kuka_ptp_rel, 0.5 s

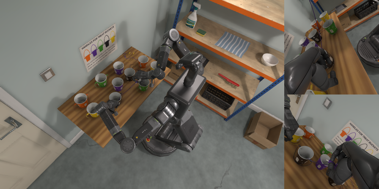R joints 125 4 -98 123 59 -80 109, 350 117 1103, 29 10 -95, 89 33 31, 0, tips 18 36 106, 19 54 108, 6 45 62, -10 43 56, -22 42 51. L joints 33 74 -24 101 112 -84 -60, 369 360 963, -5 -1 -100, -17 99 0, 12, tips 17 -28 106, 17 -66 108, 7 -43 74, -10 -40 66, -21 -39 60. Torso joints 305. Base. Camera -79 730 2143, 26 -45 -85, -80 -60 7

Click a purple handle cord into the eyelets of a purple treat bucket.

R: GRIP(0.2)
